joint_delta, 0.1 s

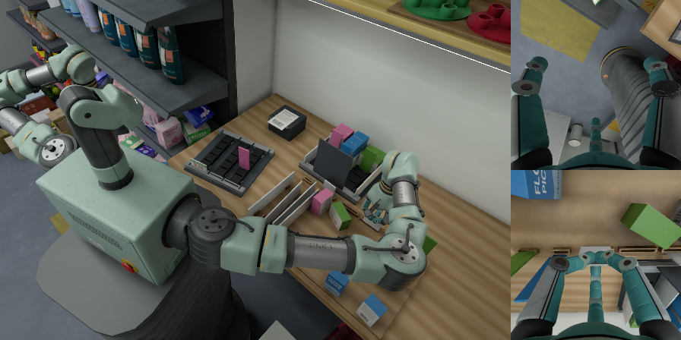R joints 82 72 -84 88 -127 107 119, 460 -506 83, 0 0 -100, 72 69 0, 1, tips 0 -9 146, 6 2 146, -10 5 147. L joints 110 89 -87 136 -122 133 -47, 273 399 205, 0 0 -100, 68 -74 0, 142, tips 0 82 147, 71 -41 147, -71 -41 147. Torso joints 384. Base. Camera -200 -450 929, 57 32 -75, 50 -87 1

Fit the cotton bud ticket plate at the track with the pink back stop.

R580497490535473599414499t500509495i487494492m515491491 Lt500500500 B500500500
